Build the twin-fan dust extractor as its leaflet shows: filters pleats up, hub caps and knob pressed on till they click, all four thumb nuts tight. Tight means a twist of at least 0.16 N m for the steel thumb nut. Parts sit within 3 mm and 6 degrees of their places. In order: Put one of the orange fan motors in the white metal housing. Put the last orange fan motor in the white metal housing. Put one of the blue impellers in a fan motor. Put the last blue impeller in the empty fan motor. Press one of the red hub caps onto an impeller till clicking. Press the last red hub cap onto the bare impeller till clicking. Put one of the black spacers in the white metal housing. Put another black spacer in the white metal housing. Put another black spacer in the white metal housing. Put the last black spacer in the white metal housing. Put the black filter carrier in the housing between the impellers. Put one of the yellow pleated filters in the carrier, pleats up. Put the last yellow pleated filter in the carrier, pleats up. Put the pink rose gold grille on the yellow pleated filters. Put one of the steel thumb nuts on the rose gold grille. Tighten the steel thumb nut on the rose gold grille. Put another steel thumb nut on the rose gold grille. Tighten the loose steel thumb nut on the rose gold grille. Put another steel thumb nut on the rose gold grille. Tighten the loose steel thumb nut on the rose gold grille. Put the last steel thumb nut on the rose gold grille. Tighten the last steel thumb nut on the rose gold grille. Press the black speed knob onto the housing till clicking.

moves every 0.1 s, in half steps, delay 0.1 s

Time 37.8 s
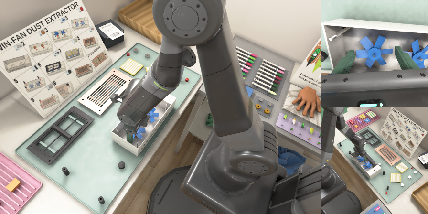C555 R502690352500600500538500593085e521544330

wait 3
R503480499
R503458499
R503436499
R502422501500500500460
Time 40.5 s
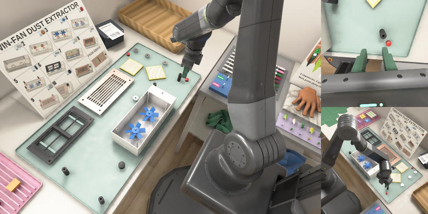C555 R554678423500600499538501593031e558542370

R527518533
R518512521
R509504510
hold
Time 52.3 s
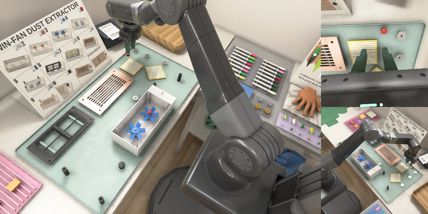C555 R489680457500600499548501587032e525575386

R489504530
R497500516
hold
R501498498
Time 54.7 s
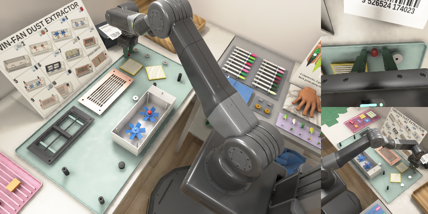C555 R486696465500600500549500587032e521591392

hold
hold
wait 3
R501478498
R500458494
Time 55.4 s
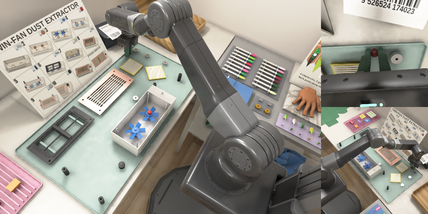C555 R486696465500600500549500587015e521591392

R503448480
R505450462
R510460436
R514470414
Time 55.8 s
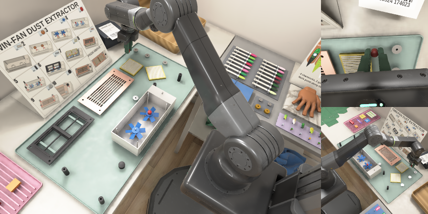C555 R487687461500600500549500587015e523582388

R514476401
R515476397
R515476397
R515476397
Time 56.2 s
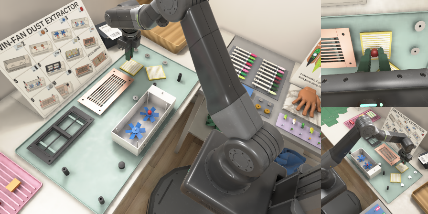C555 R489681441500600500549500587015e525565377

R515476397
R515476397
R515476397
R515478397
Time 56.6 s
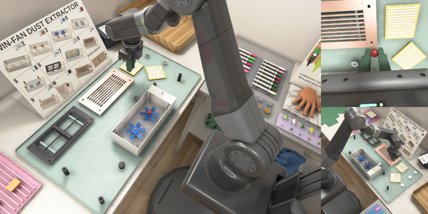C555 R492676419500600500549500587015e528552363

R515478399
R515478399
R517480398
R517486398
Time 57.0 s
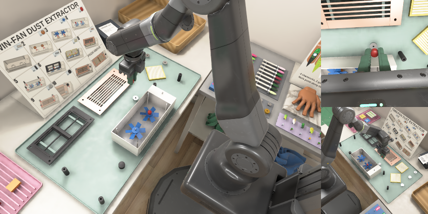C555 R495672397500600500549500587015e532542349

R515492397
R515498397
R517498400
R515500405
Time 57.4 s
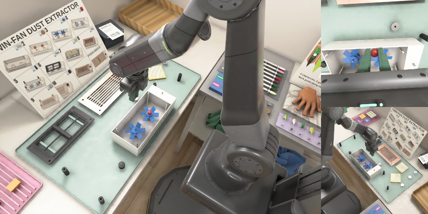C555 R499670374500600500549500587015e536536336

R514504420
R511508434
R509508452
R507506469
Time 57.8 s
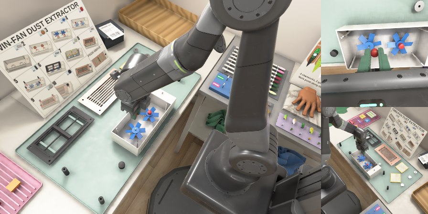C555 R501671356500600500549500587015e539533327

R503502484
R502500494
hold
hold
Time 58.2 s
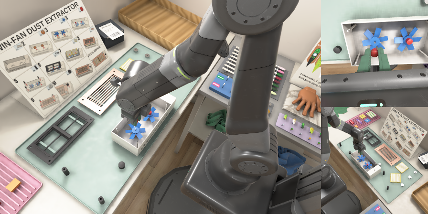C555 R502672352500600500549500587015e538533325

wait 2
R502500501
hold
R502500501
R502500501
hold
R502502501
R502518501
R502536501
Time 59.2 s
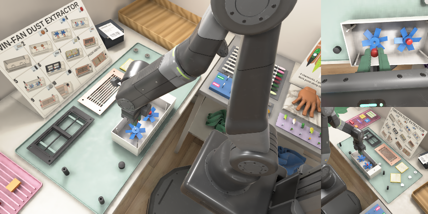C555 R502672352500600500549500587015e538533325

R502548501
R503550499
R501540498
R501528498
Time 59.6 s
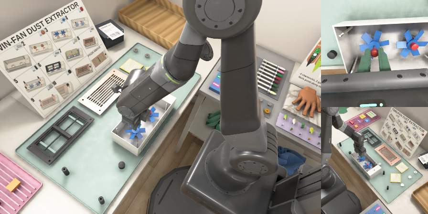C555 R502682352500600500549500587015e529538328

R502514501
hold
hold
hold
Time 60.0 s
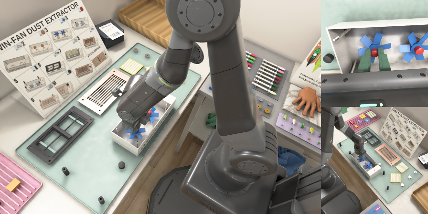C555 R502686352500600500549500587015e525541329

hold
R503504499
R501508498
R500510500
R502508501
